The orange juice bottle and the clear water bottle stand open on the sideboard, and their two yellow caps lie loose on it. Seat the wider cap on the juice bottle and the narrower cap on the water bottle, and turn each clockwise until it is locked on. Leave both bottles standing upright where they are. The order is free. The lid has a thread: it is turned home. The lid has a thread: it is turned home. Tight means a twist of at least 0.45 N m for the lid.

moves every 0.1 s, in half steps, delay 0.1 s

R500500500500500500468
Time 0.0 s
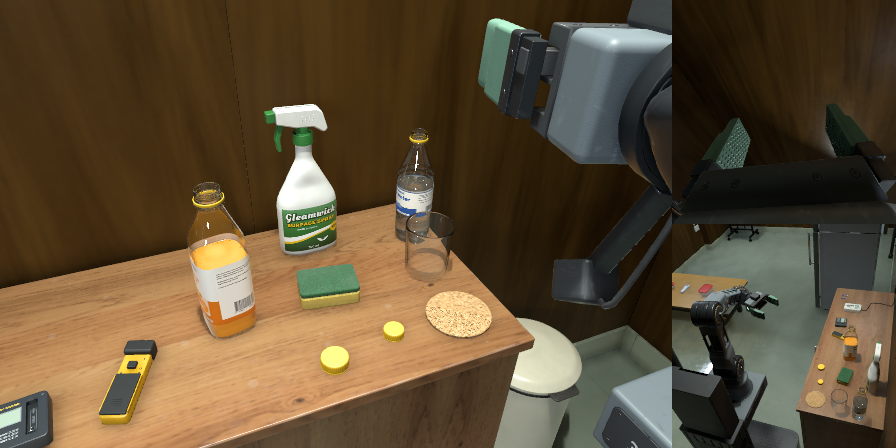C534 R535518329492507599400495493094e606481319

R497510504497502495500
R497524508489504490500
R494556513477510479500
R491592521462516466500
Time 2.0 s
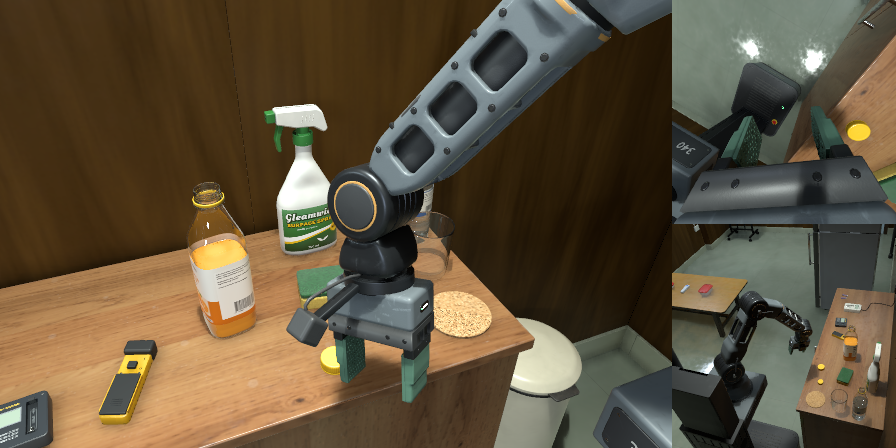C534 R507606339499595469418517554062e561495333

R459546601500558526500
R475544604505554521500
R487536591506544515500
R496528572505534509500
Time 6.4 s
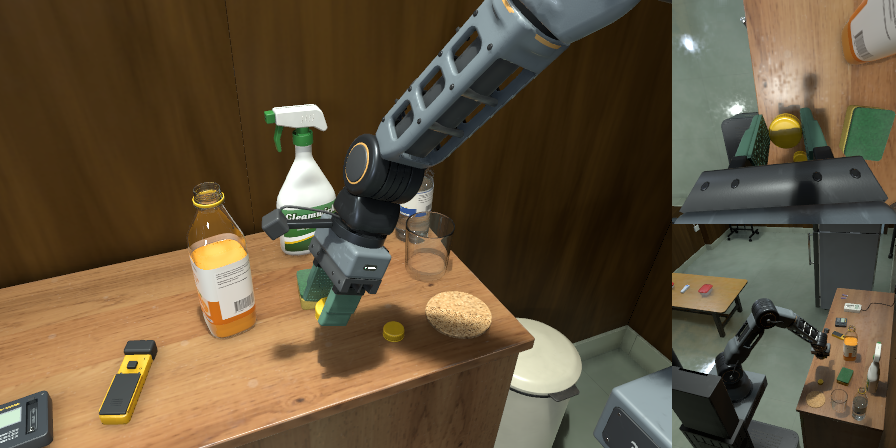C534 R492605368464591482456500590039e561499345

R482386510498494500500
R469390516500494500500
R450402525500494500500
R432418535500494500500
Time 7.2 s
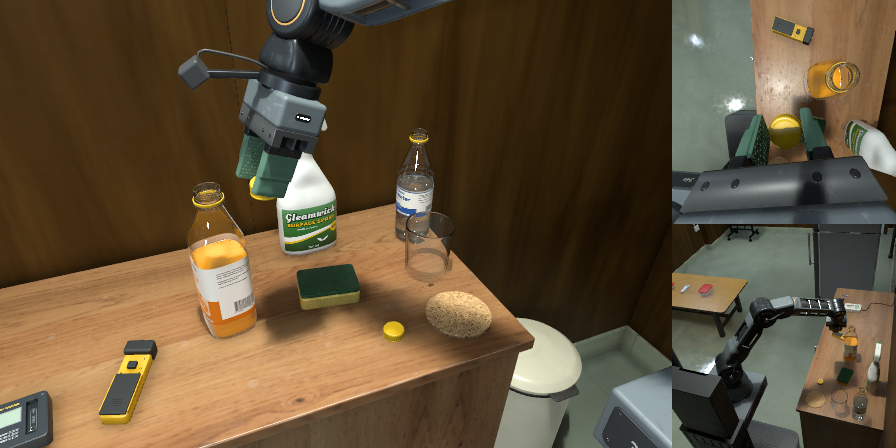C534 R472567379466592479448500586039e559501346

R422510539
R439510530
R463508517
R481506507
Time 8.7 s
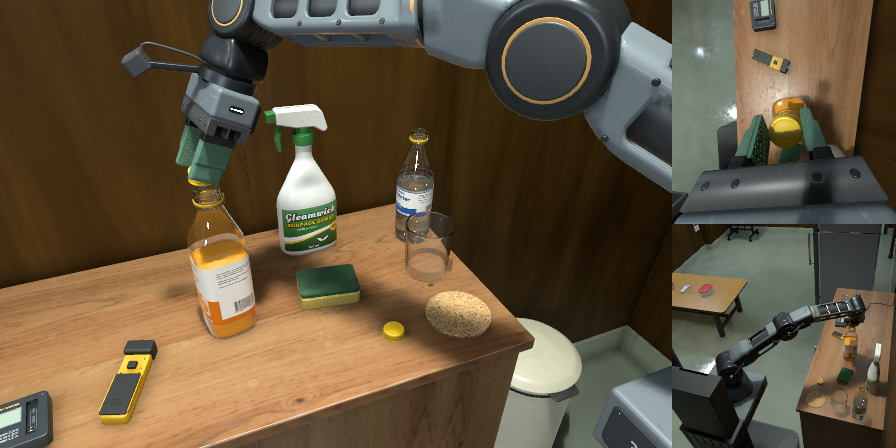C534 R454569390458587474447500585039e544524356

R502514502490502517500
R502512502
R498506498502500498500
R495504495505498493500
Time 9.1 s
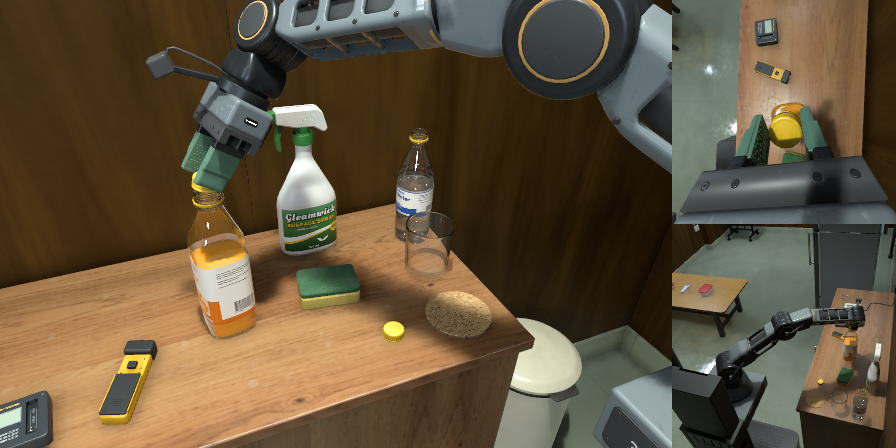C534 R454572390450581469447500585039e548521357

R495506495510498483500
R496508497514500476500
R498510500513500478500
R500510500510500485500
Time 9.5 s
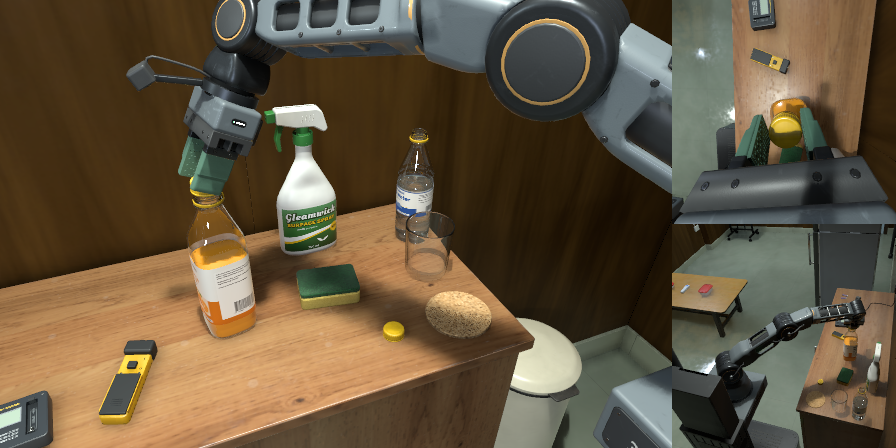C534 R453573389461589475447500585039e544525356

R502508502
R502506500502500498500
R500506500
hold
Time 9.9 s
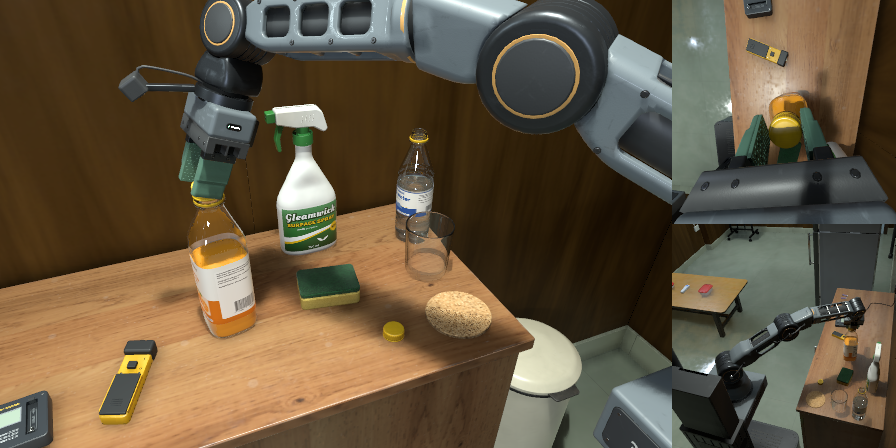C534 R453574389465591478447500585039e543527355

hold
R500514502500524498500
R500522502499552496500
R499522506501578496500
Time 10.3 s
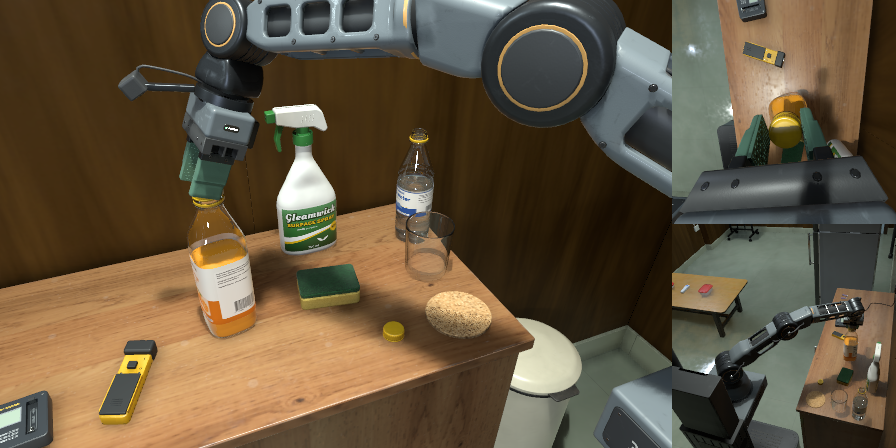C534 R453574389464591481452500588039e543525355

R501522508501596494500
R503522508499604494500
R503522508501604496500
R505522507501602496500
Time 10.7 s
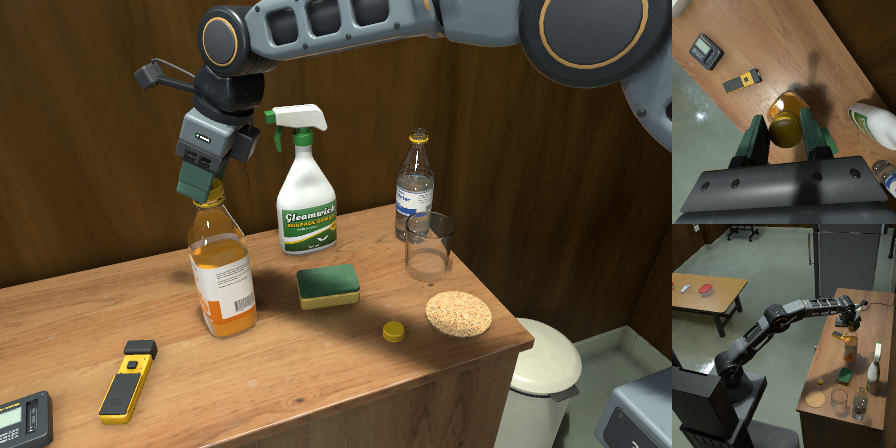C534 R453574391459591506515500599039e546515348

R507522507501602494500
R507520507499604494500
R509518505501606494500
R510514503501592496500
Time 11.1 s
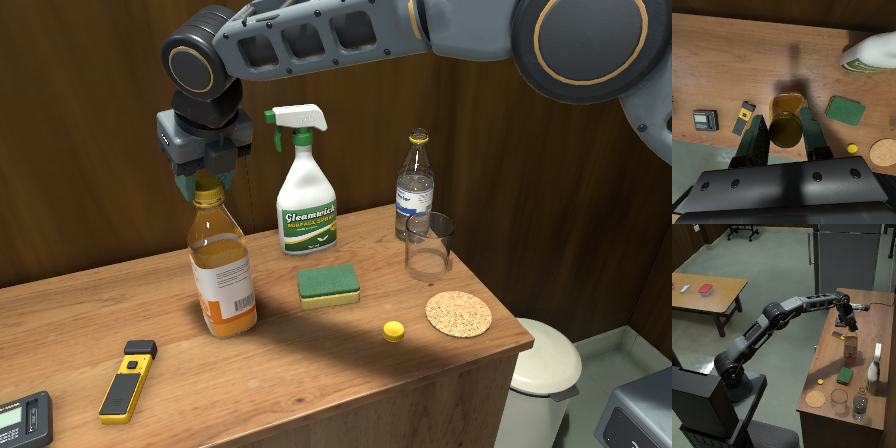C534 R454574393477591534584501554039e543516344

R508510501501572496514
R506508501501544496510
hold
hold
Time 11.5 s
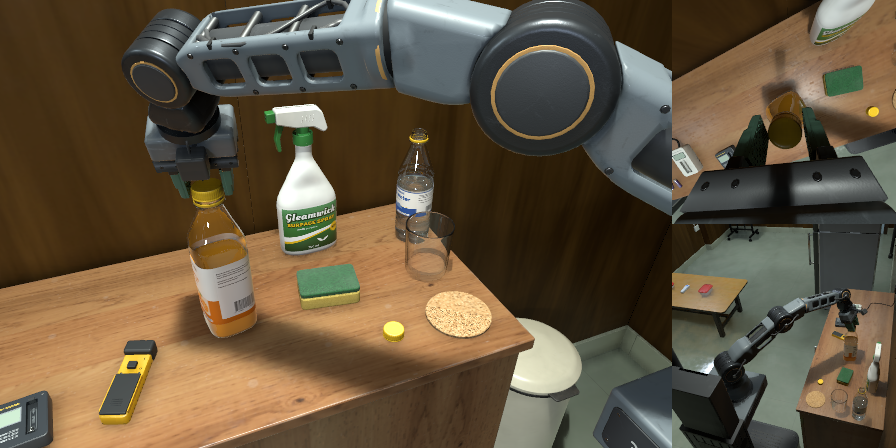C534 R455575393495591540599500513048e537526343

hold
R498498500500482500500
R496496499500456500500
R496494497500428502500
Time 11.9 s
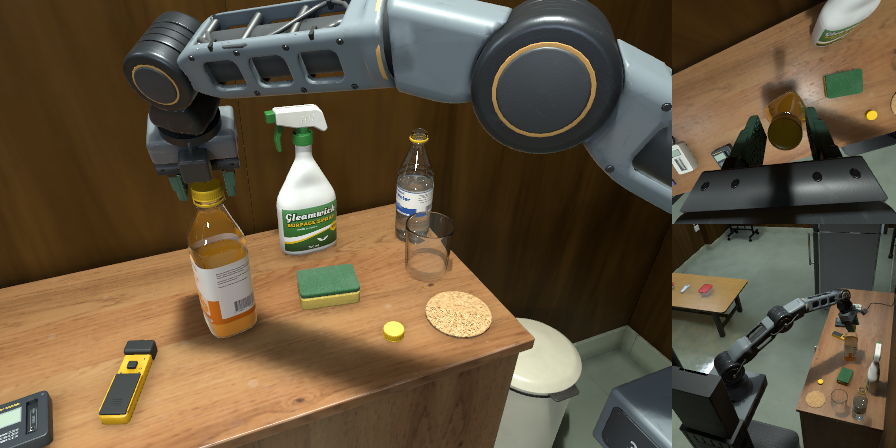C534 R455576393493591540598500517049e537525343

R495498495498406502500
R495500495498398502500
R495500495500398502500
R495498493500398502500
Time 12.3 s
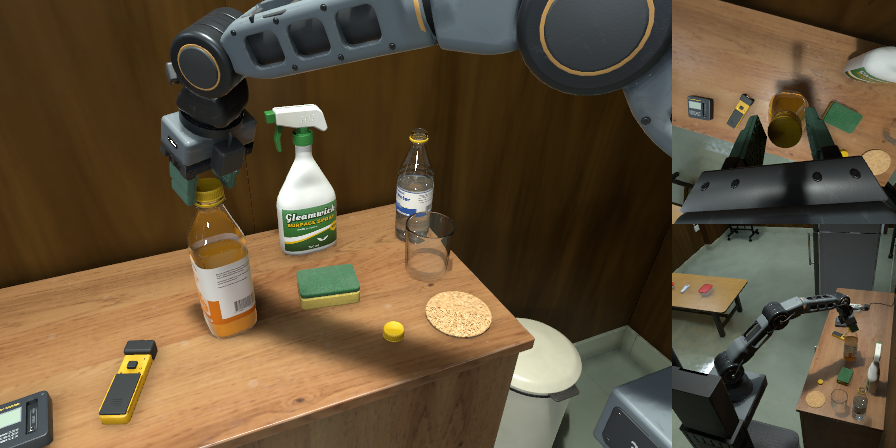C534 R454575392468592525562500578049e544515344

R497498493500396502500
R497500492498394502500
R499500492498394502500
R501500492500404502500
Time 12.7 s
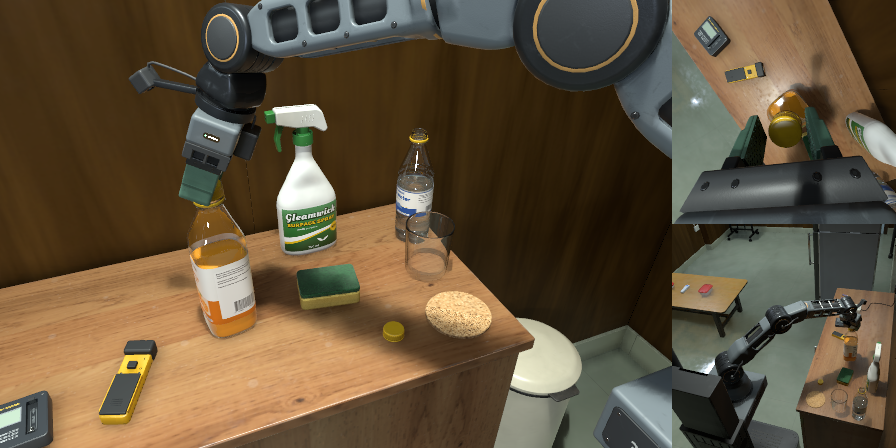C534 R453575390460591496491500600049e546516350

R501500494500424502460
R503500496500452502460
R502502498500480500460
R500500500500496500460
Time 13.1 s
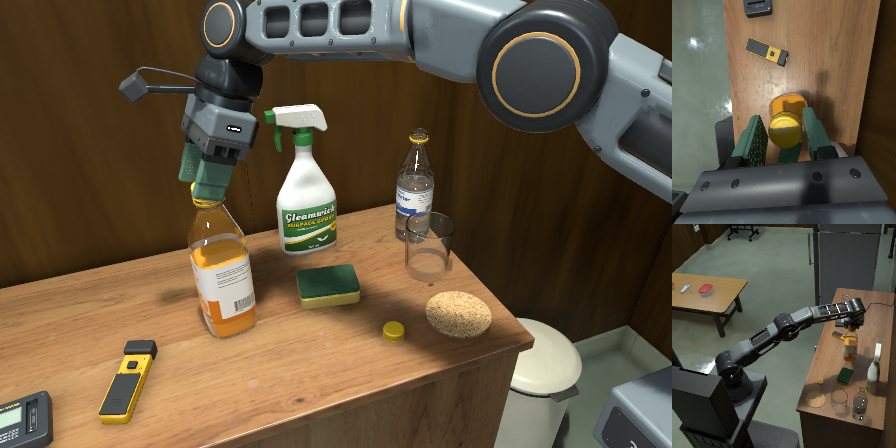C534 R454575389466591478446500584041e543527355

R500500500500500500490
R500500500500500500490
R500500500500500500490
R498506500500516498500
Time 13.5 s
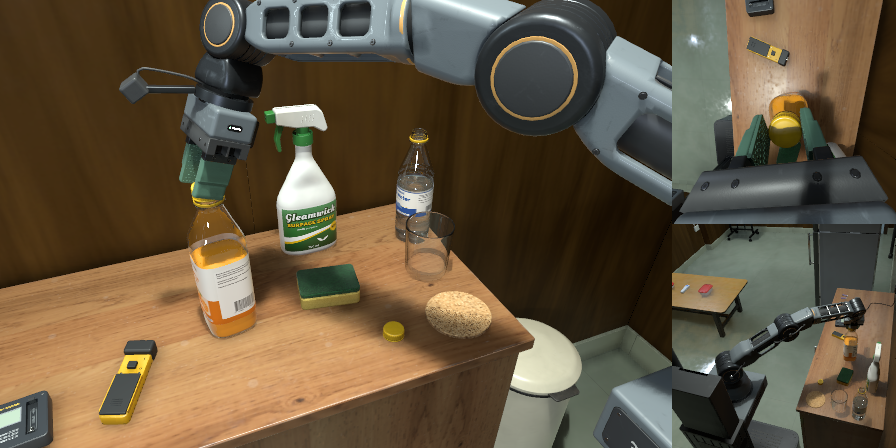C534 R454575389466591478445500584039e542528356

R498518502500540498500
R497522504501566496500
R497520506501590496500
R499520508501602496500
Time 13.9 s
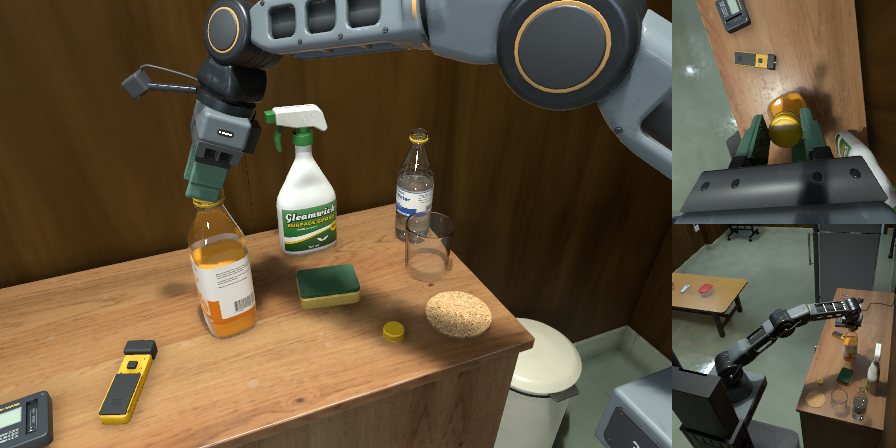C534 R453575390461591488470500595039e545521353

R501520508501604496500
R503520508499604494500
R505520509499604494500
R507520507501604496500
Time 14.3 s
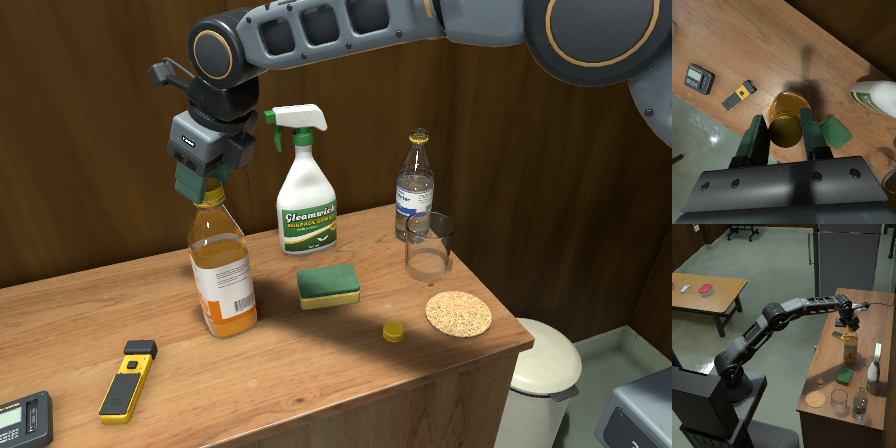C534 R453575392465591521551500586039e546514346

R507518507501606496500
R507516505501600496500
R508510503501582496500
R506508503501554496515
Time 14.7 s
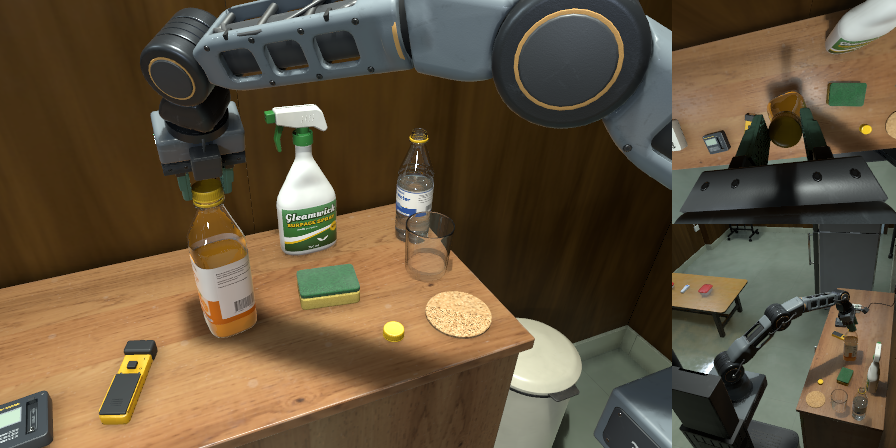C534 R455575393487591538596501530039e540520343

R504506503503526496511
hold
R500502500500502498500
R500492502500490500500
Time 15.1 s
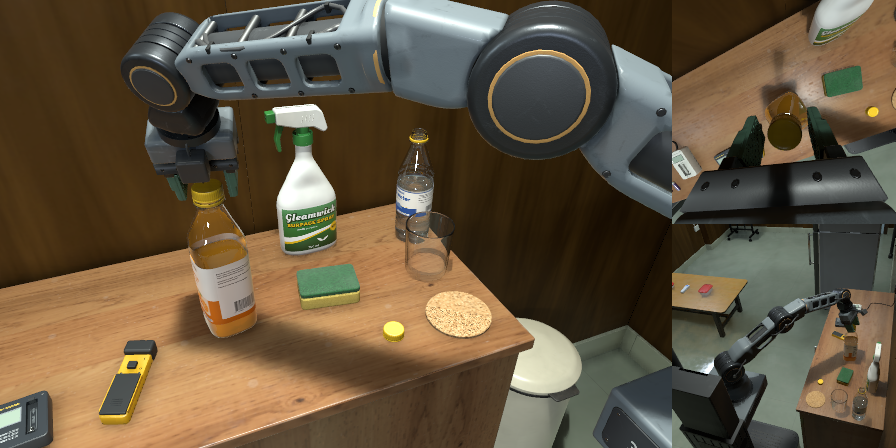C534 R455576393495591540599500513053e537526343

R495476507500468500500
R491470509500440502500
R488482502498414502500
R489494494498400502481
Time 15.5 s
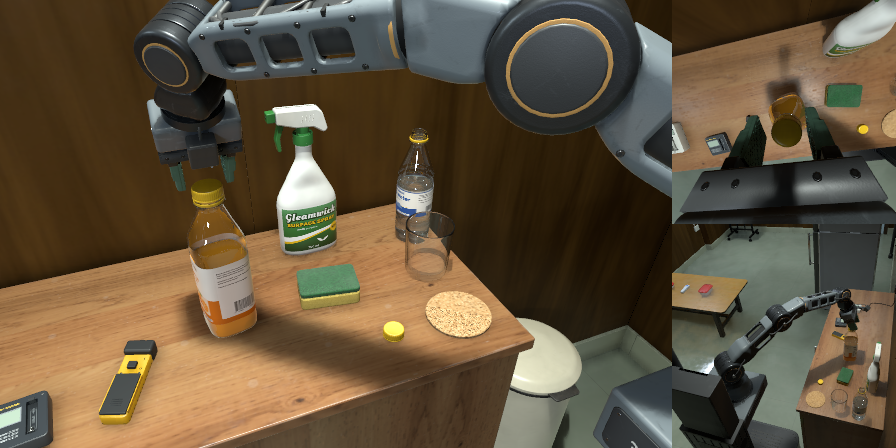C534 R454571394482591537590500543050e539522343

R489498490500396502500
R491500489500394502500
R494500487498394502500
R496500485498392502500
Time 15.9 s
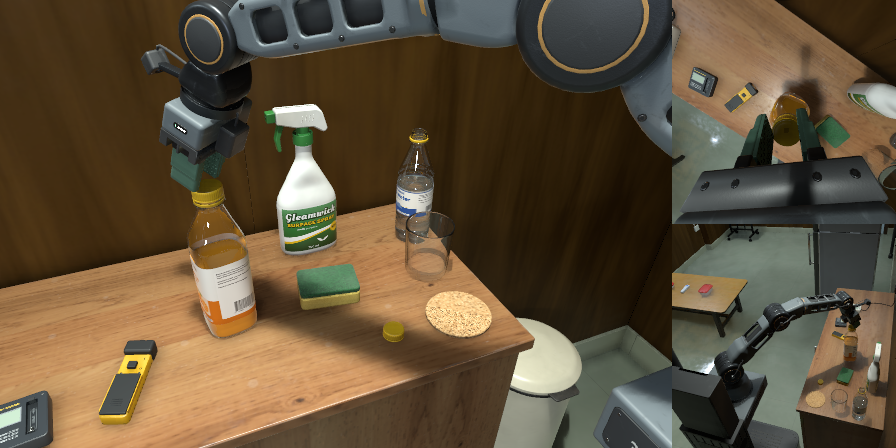C534 R452571392464591518544500590031e545515346

R500500486500394502500
R502500486500402502500
R502500488500420502500
R503500492500446502500
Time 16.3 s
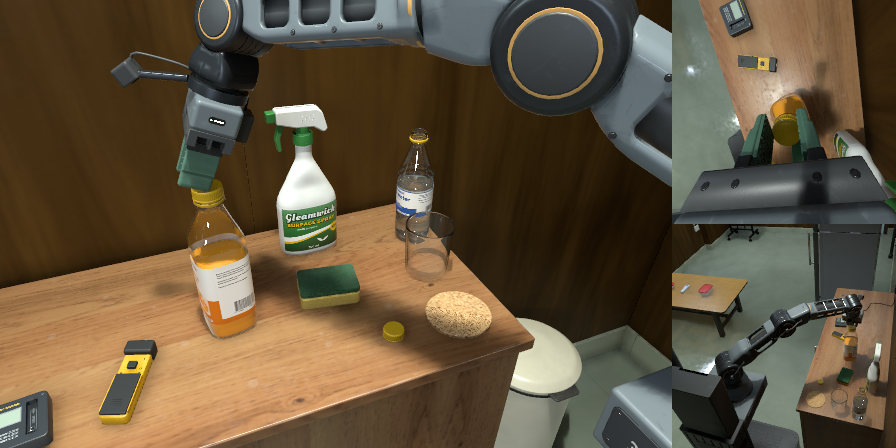C534 R452571389462591485463500593031e544522353

R503500496500474500500
hold
hold
hold
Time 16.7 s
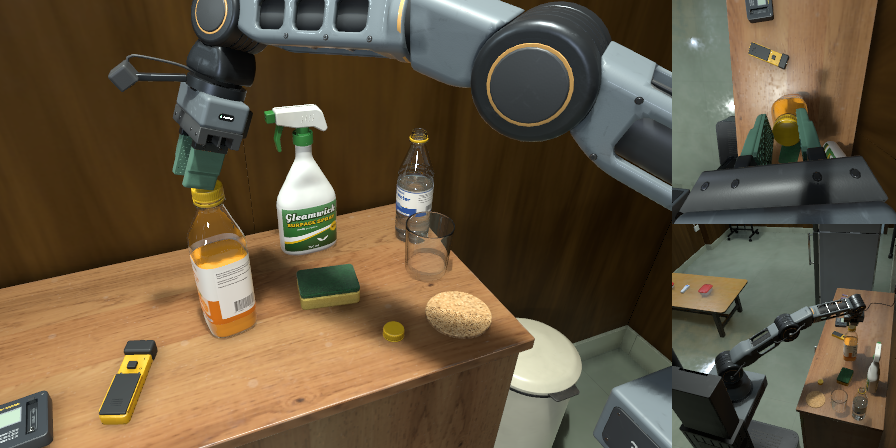C534 R452571388466591479447500585031e542529355

hold
R500510500
R498520502
R498524500498502498500
R498536500497506495500
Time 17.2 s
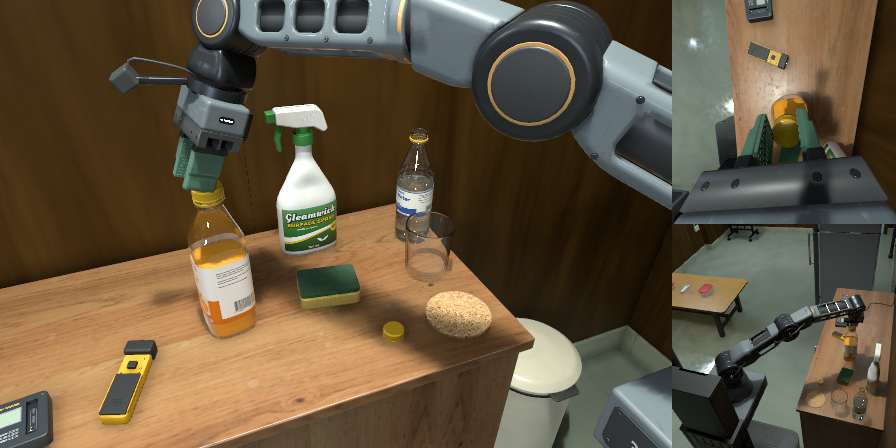C534 R452572388465591479447500585031e542529355

R498546500497510495500
R496554499497514493500
R496562501497526492500
R495566503495540491500
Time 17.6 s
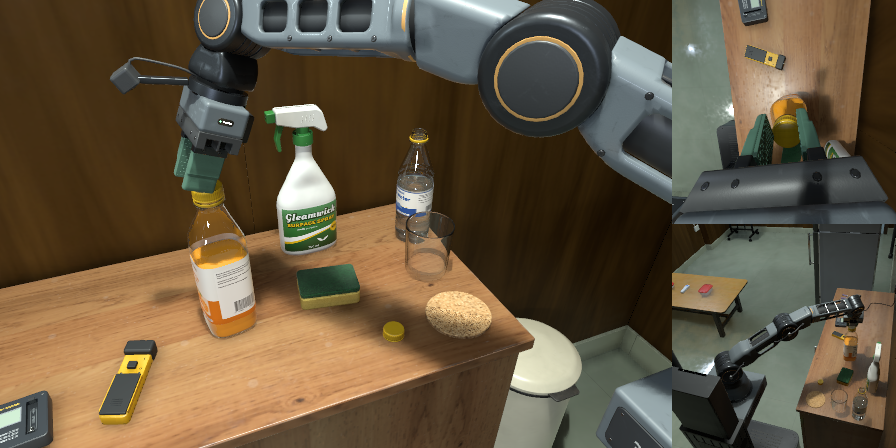C534 R452572389464591482453499588031e542527355

R495570507495558491500
R497572510495576491500
R493506503500490500500
hold
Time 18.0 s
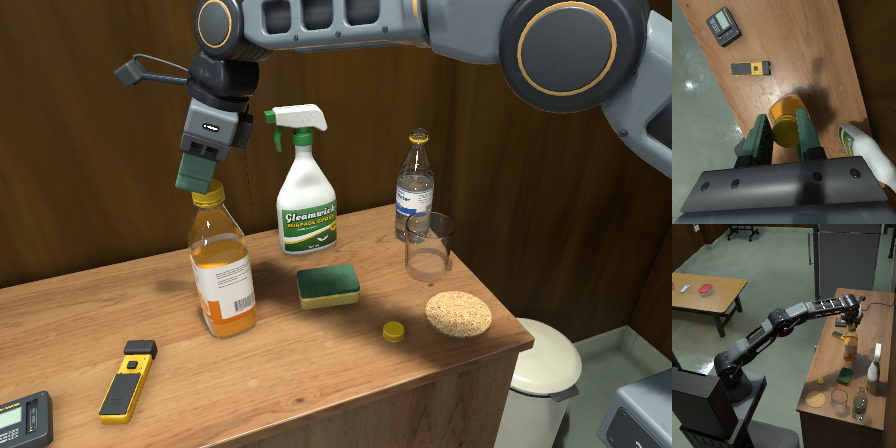C534 R451572390460591498491499600031e544520351

R493506503498480502500
hold
hold
hold
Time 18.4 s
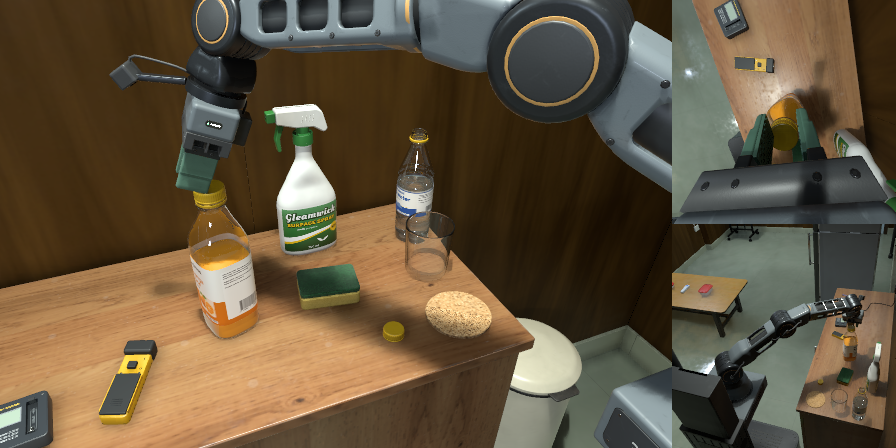C534 R451572390461592490473499596031e543524353

hold
hold
R500502498
R501500496
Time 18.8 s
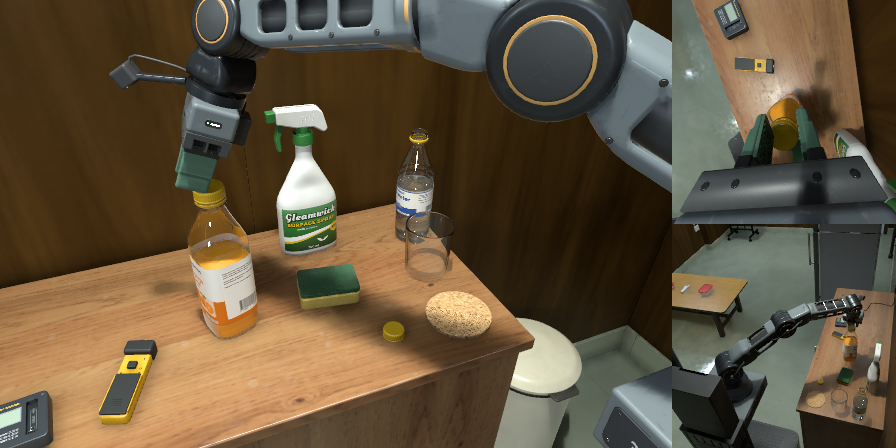C534 R451572390461592490473499596031e543523353

R505498495500500502500
R509498495498500502500
R507500497
hold
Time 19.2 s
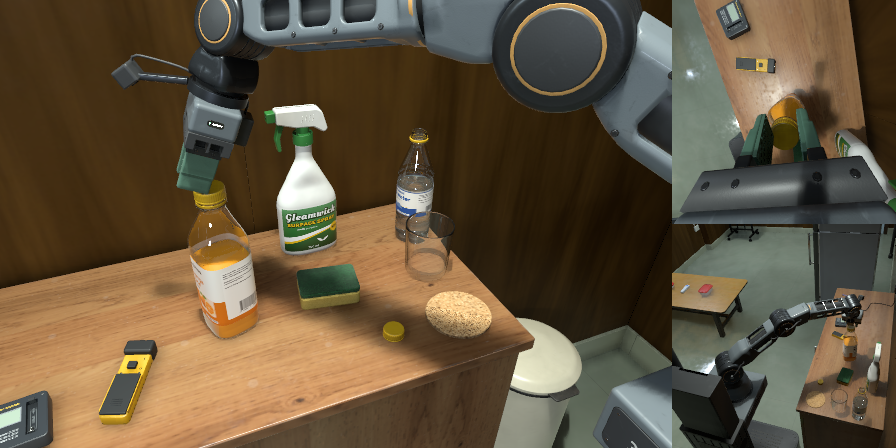C534 R451572389461591489473500596031e544521352

hold
hold
hold
R503496496500488500500
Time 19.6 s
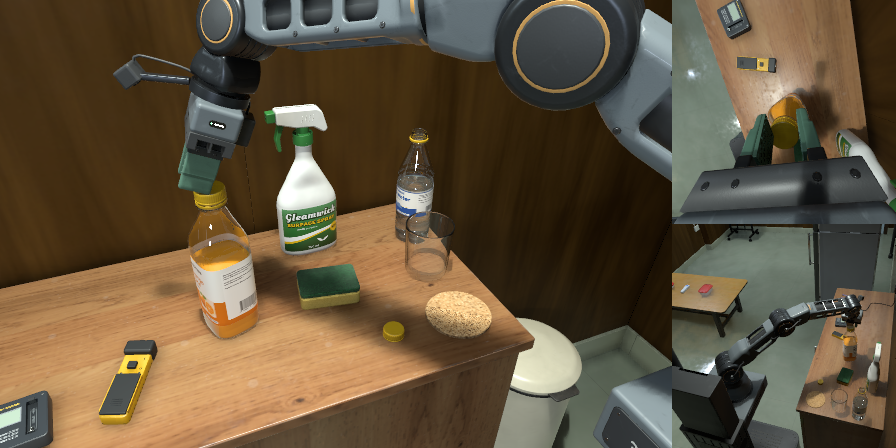C534 R452572389461591489473500596031e544521352

R505494493500478500500
R503496494500484502500
hold
hold
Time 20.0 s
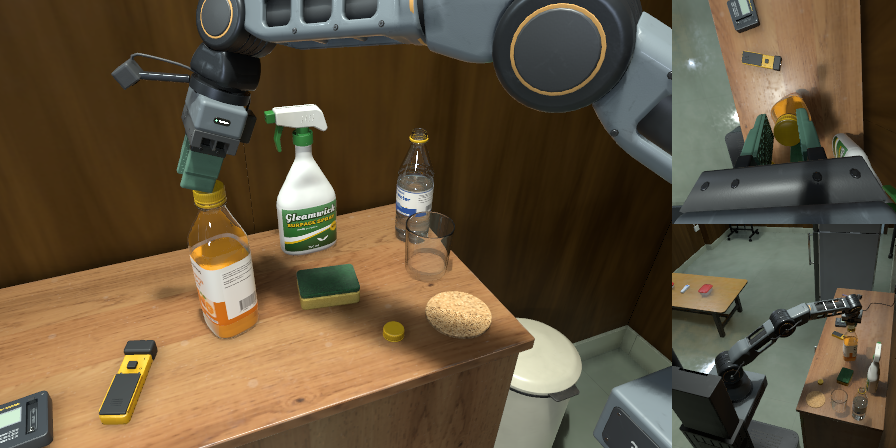C534 R453571388462591485463500593031e544521353

hold
hold
R497500504
R495502505
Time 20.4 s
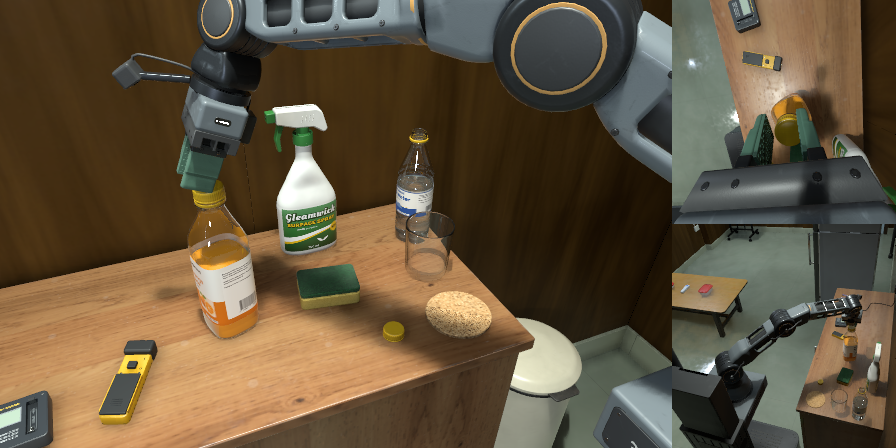C534 R453571388462591485463500593031e544521353

R497508506500500498500
R500512502
R500516500
R498524498498500498500
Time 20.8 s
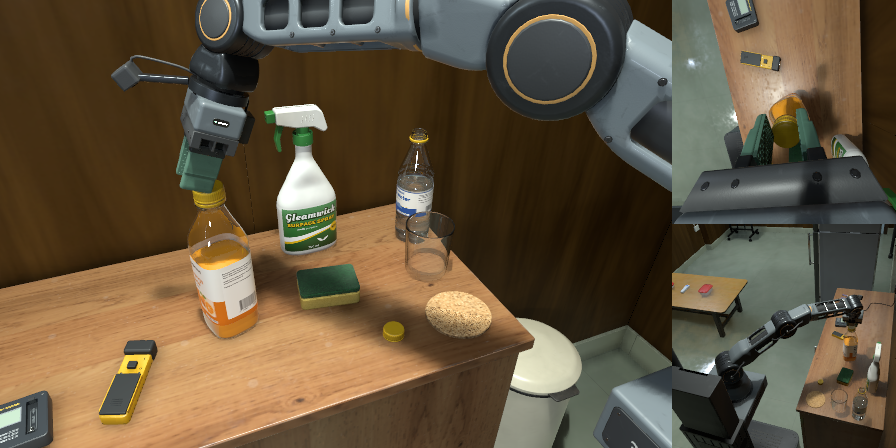C534 R452572389462591485463500593031e543523353

R498532500499504496500
R498542500497508495500
R498548500497514495500
R498552500497518493500
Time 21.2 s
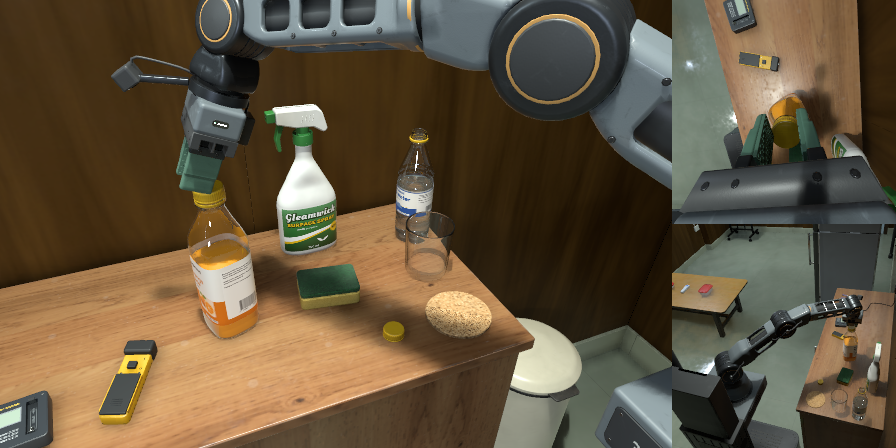C534 R452572389461591486465499594031e543523353

R498556502497522493500
R498558500495524493500
R498558500495520493500
R496558497495514493500
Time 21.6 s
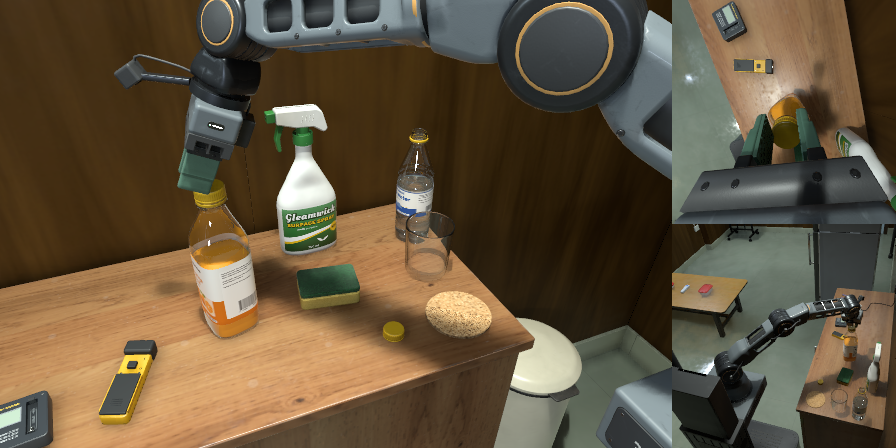C534 R452572390460591492478499598031e544521352

hold
R496558497495506495500
hold
hold
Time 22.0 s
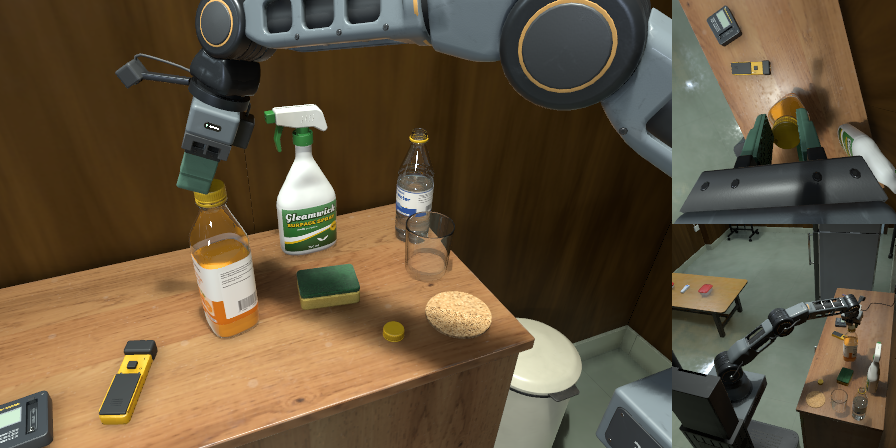C534 R452572390460591494483499599031e544521351

R498558500495524493500
R497560504495548493500
R499560506497564493500
R501560506497570493500
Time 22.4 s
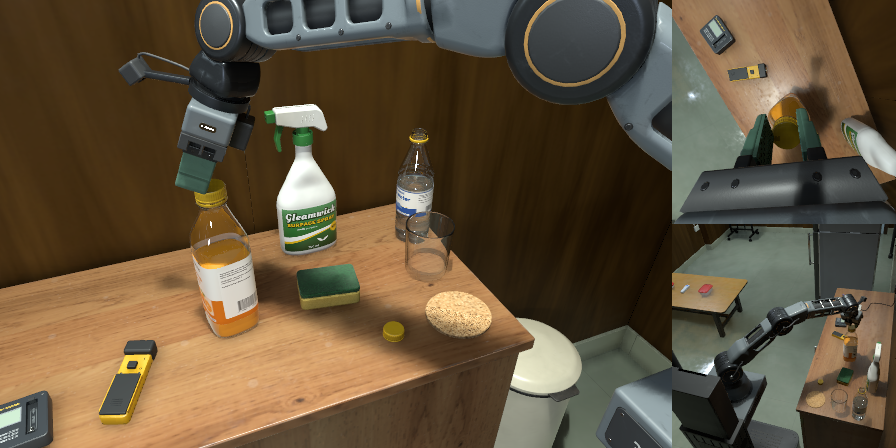C534 R452572391459591500499499600031e545519350

R499560504497556495500
R496558501497534495500
R496558501495516495500
hold
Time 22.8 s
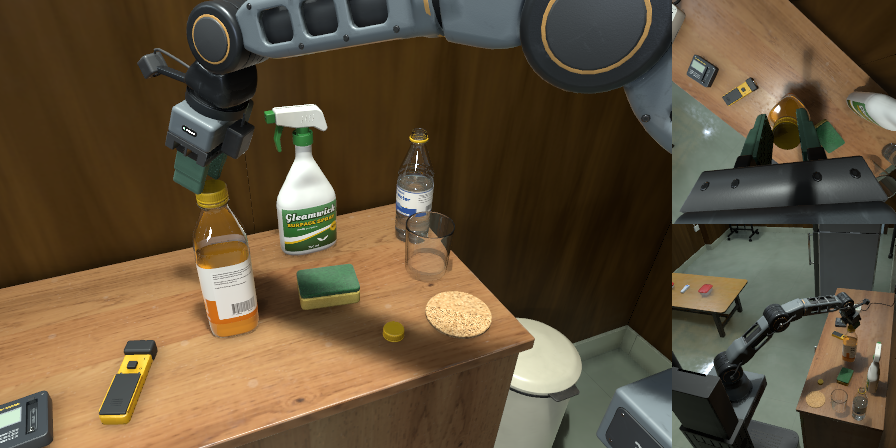C534 R452572392462591515535499594031e545516347

hold
R496546499496502497500
R496532499498500498500
R496516499498498500500
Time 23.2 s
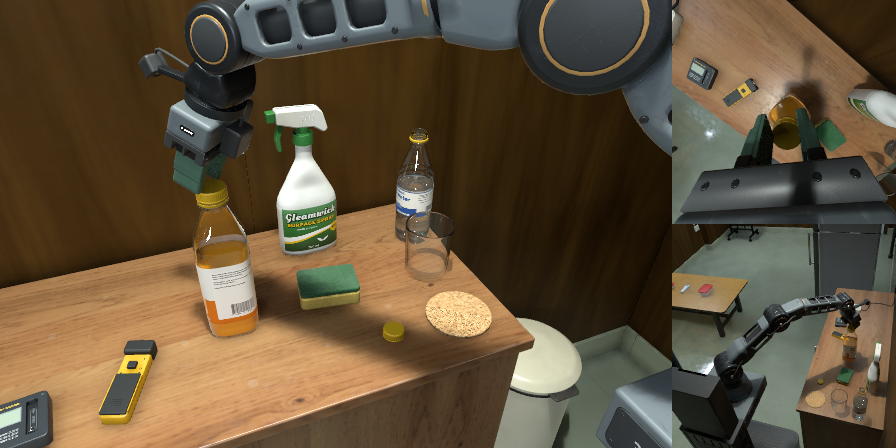C534 R452572392462591515536500593031e545516347

R500498498498498502500
R514472498500498502500
R537450495500498502522
R572460490500494502500
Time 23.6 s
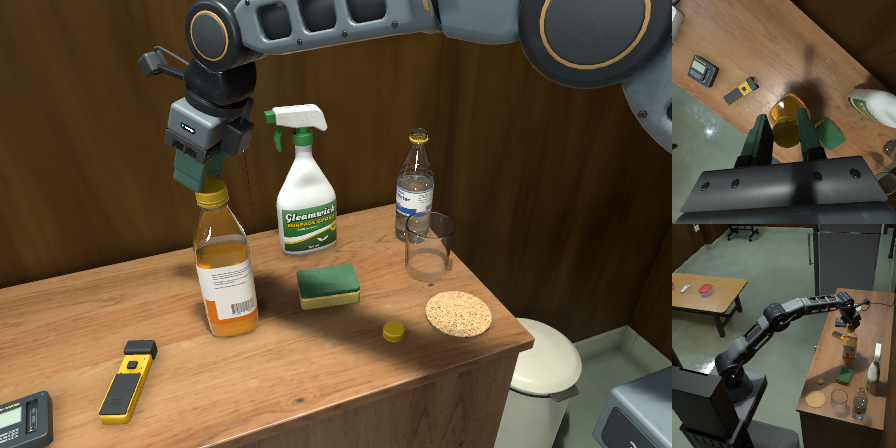C534 R453570392462592514535500594031e547513346

R599486488500490502500
R611502487500486500500
R613504486500484500500
R613508486500482500500
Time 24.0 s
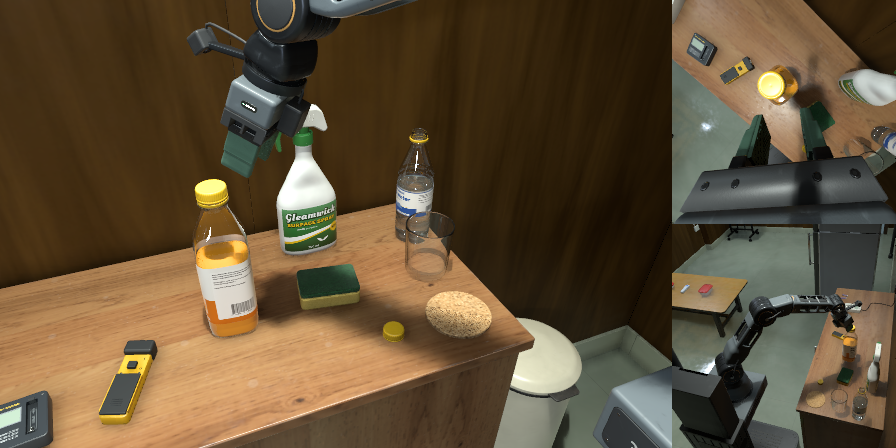C534 R472565390460591512528500596043e562497342

R611510485498478500500
R609520485498476498500
R605532485500474498500
R597550485500474500500
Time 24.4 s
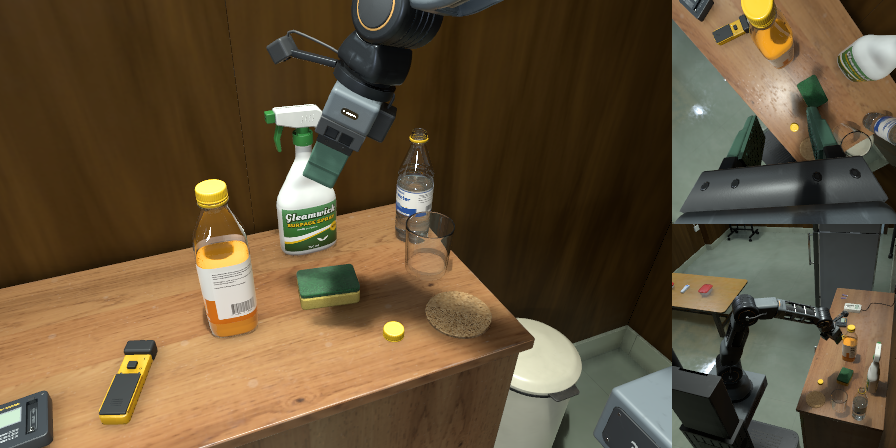C534 R496567387459591505513500599053e578488337

R589566488500476500500
R570584492500476500500
R554596491498476500500
R535606493498478498500
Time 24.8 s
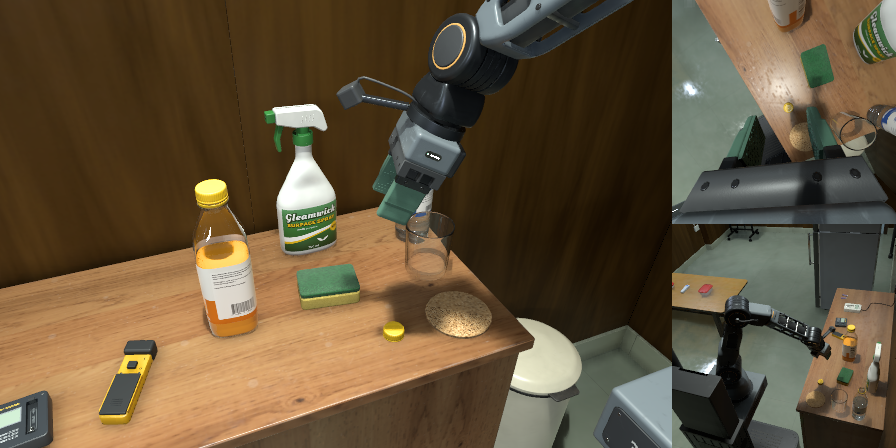C534 R513578384458591499497500600053e584486337

R523610497500482500500
R514608498502486500500
R510600497502488500500
R507582497
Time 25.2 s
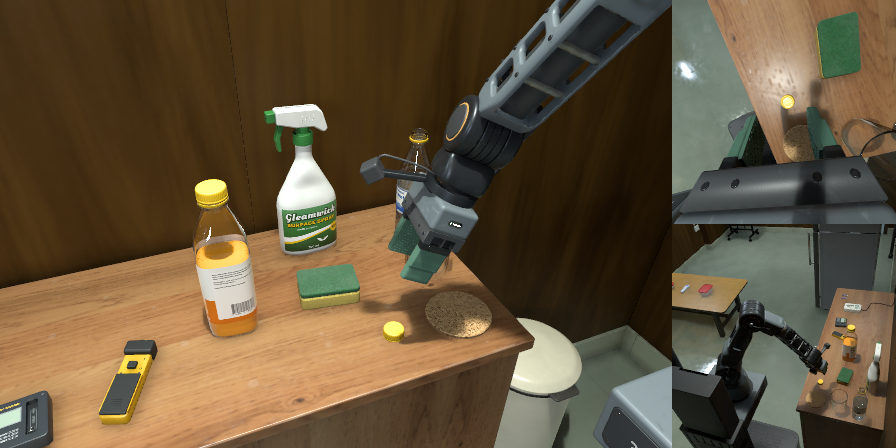C534 R521604383460591492481500598053e576493348

R504562499500496500500
R502538500
R502518500
hold
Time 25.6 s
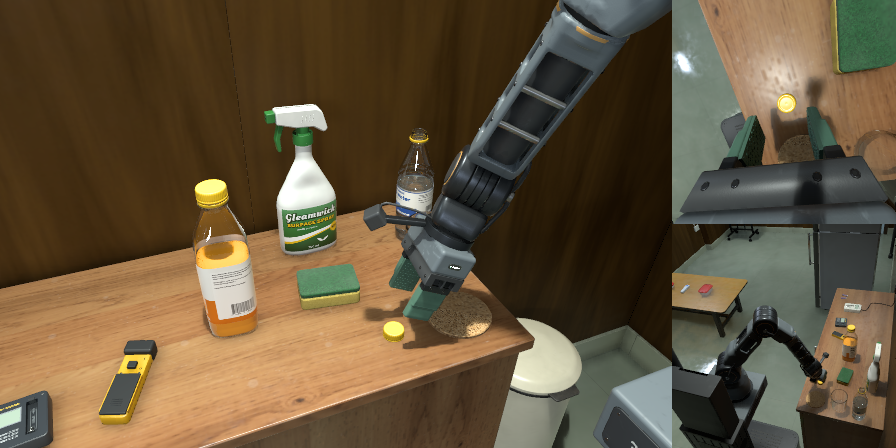C534 R522618383460591490477500597053e570500356

hold
hold
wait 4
R492510499
R484522498
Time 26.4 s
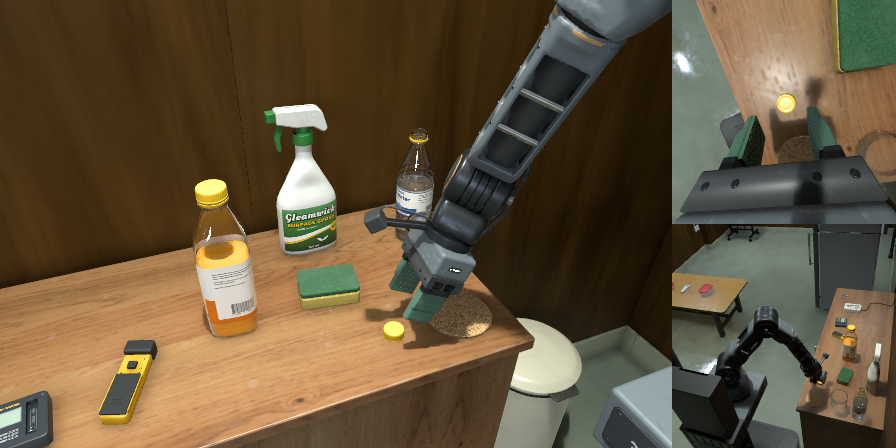C534 R522619383460591490477500597053e570500356

R476536497
R474542496
R478540497
R482534497
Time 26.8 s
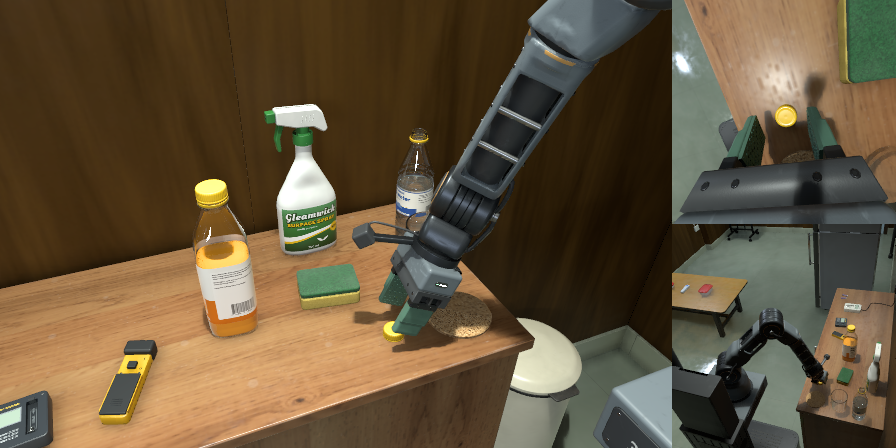C534 R517626382460591490477500597053e564505359

R490522499
R494512499
hold
hold
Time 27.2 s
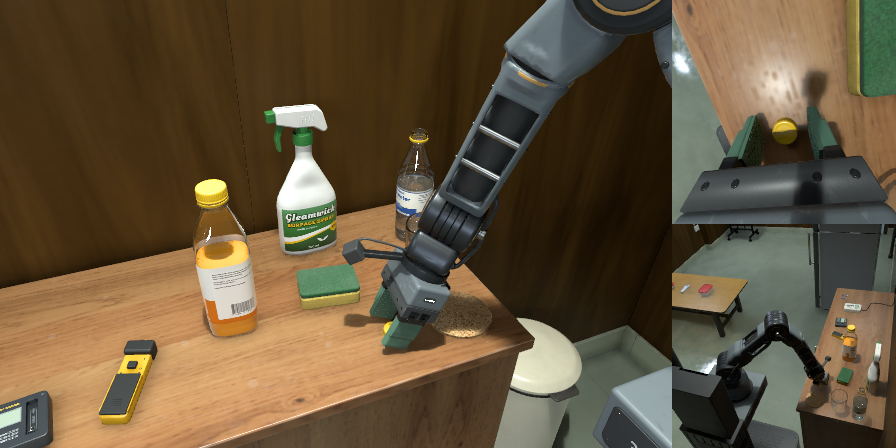C534 R515631382460591490477501597053e561509360

hold
R500500500500500500460
R500500500500500500460
R500500500500500500460
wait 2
R500500500500500500460
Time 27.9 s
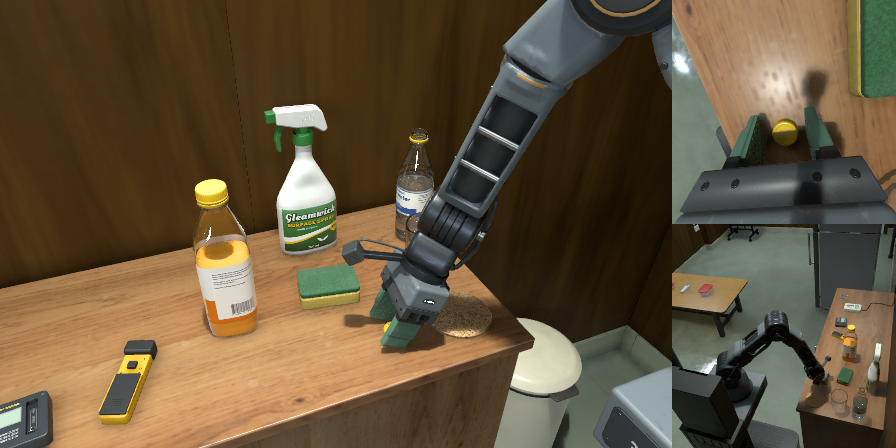C534 R515631382460591490477500597044e561509360

R500500500500500500465
hold
hold
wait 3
R502484500
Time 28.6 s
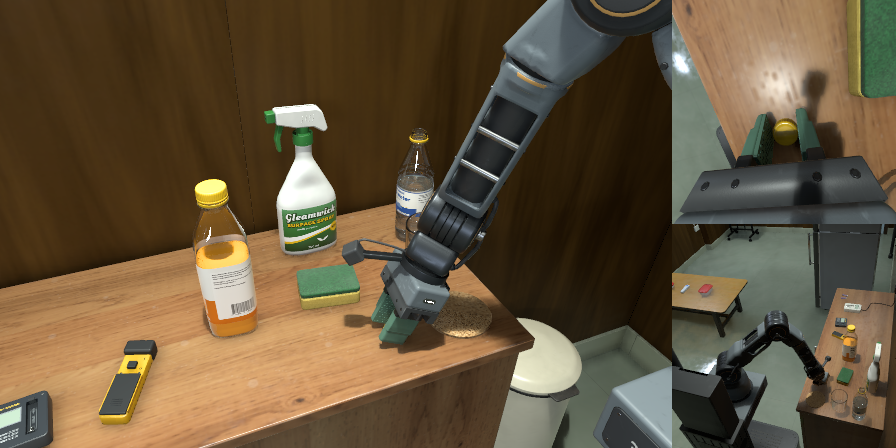C534 R515631382460591490477500597030e561509360

R502464502
R502432502500496500500
R501404504500492500500
R501386504500486500500
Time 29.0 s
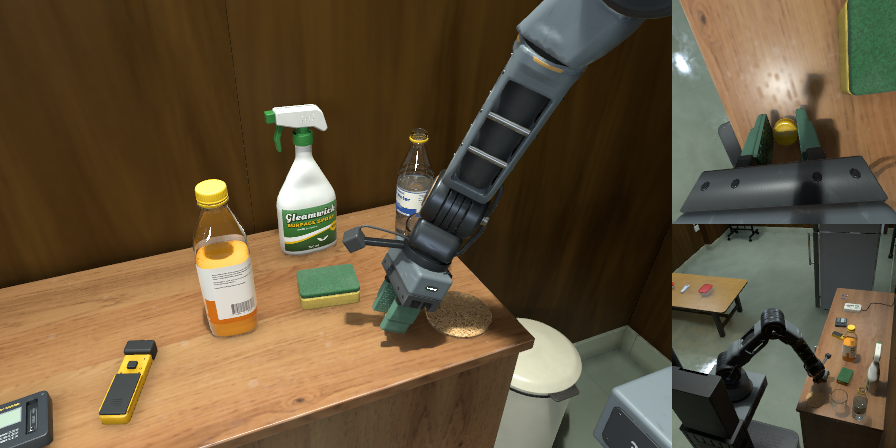C534 R515623382460591490476500597030e564504357

R501382504500482500500
R503384508500478500500
R504384515498476500500
R508388531498474500500
